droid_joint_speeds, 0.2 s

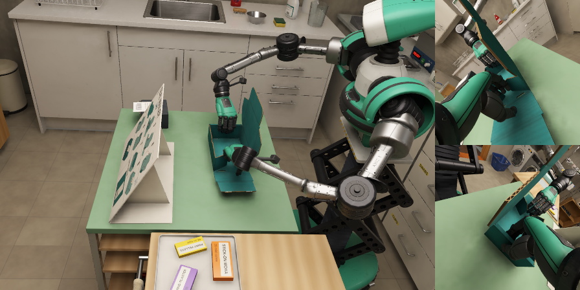R joints 87 31 -97 65 126 -72 -90, 520 -94 849, -1 0 -100, -42 91 1, 3, tips 16 38 124, 20 58 125, 4 55 125, -12 51 122, -28 54 110. L joints 47 52 -53 94 -73 56 115, 479 126 841, 4 -26 -96, -13 96 -26, 41, tips 15 -19 124, 21 -75 125, 4 -75 125, -13 -76 122, -28 -78 109. Torso joints 256. Base. Camera 572 1133 1683, -1 -80 -60, -99 -5 9

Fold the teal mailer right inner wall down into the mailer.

[-0.01, 0.00, 0.00, -0.02, 0.01, -0.01, -0.02, 1.00, 0.000, 0.000, 0.000, 0.000, 0.000, 0.000, 0.000, 0.000, 0.000, 0.000, 0.000, 0.000, 0.000, 0.000, 0.000, -0.21, 0.43, 0.29, 0.15, 0.49, 0.07, -0.28, 0.57, 0.000, 0.000, 0.000, 0.000, 0.000, 0.000, 0.000, 0.000, 0.000, 0.000, 0.000, 0.000, 0.000, 0.000, 0.000, 0.000, 0.000, 0.000, 0.00]
